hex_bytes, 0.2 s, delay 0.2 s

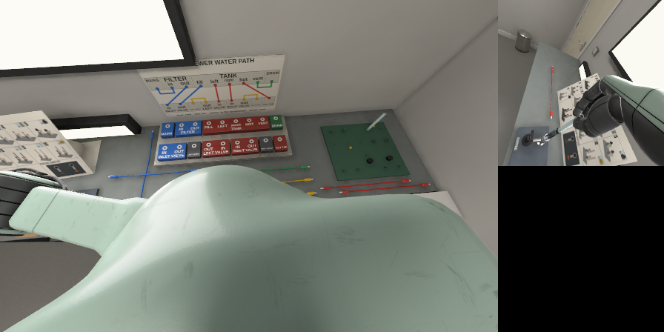R -858 413 161, -3 100 3, -91 -4 41, 1, tips 20 46 148, 30 65 149, 8 67 149, -14 51 68. Base. Camera 1641, 0 91 41, 100 0 0

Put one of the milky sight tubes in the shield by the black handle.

8047FB83E804808800FFF800800800800800800800800800800800800800800800
